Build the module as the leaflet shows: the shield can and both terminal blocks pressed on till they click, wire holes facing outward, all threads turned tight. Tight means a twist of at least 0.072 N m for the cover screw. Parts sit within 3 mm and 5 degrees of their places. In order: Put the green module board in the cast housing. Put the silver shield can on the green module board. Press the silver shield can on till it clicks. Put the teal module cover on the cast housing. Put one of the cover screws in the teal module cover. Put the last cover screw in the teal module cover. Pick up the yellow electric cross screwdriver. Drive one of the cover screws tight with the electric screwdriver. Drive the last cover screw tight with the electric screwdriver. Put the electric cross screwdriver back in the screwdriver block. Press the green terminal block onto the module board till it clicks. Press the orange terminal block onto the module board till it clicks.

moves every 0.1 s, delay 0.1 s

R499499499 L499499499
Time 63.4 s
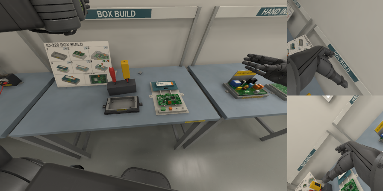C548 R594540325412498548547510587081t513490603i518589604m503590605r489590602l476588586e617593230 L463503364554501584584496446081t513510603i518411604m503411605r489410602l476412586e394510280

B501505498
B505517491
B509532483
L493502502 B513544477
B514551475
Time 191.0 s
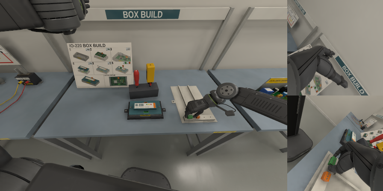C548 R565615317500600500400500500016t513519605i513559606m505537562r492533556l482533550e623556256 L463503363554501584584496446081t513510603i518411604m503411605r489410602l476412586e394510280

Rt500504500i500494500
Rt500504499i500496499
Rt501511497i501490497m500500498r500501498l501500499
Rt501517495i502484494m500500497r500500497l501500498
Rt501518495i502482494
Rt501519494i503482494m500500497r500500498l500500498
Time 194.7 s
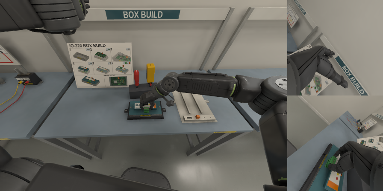C548 R506607325500600500400500503012t513522604i513556605m505538553r491536547l482535543e593549291 L463503363554501584584496446081t513510603i518411604m503411605r489410602l476412586e394510279

R501506499500499500500
R501504499
R500503499
hold
hold
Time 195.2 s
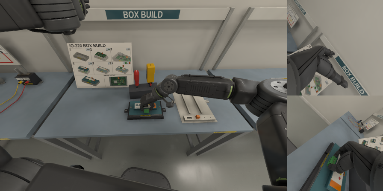C548 R506610325500600500400500501012t513522604i513556605m505538553r491536547l482535543e593551292 L463503363554501584584496446081t513510603i518411604m503411605r489410602l476412586e394510279

hold
R501501499t502522493i503478492
R501503499t503532486i505468484
R501505499t504534484i506466482
R501507499t504535483
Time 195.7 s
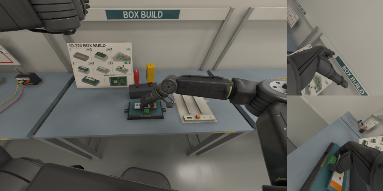C548 R506610325500600500400500501012t513523604i514555605m505538553r491536547l482535543e592551292 L463503363554501584584496446081t513510603i518411604m503411605r489410602l476412586e394510279

R501508499
R501509499
R501511499
R501512499
R501512500
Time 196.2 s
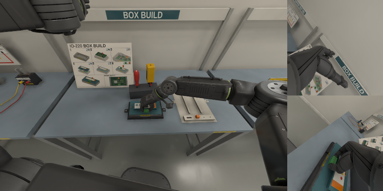C548 R506612325499600501400499501011t513523604i513555605m505538553r491536547l482535543e592552292 L463503364554501584584496446081t513510603i518411604m503411605r489410602l476412586e394510280

R501511500
R501507500
R501503499
R501500499
R501499499
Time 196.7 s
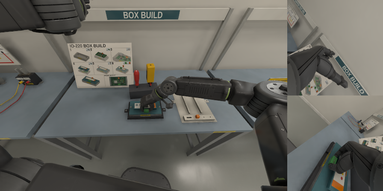C548 R506612325499600501400499501011t513523604i513555605m505538553r491536547l482535543e592553292 L463503364554501584584496446081t513510603i518411604m503411605r489410602l476412586e395510280

R501499499
R501499499
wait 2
Rt502519494i503481494
Rt500501500i500499500
Rt500499500i500501500
Rt500499500i500501500
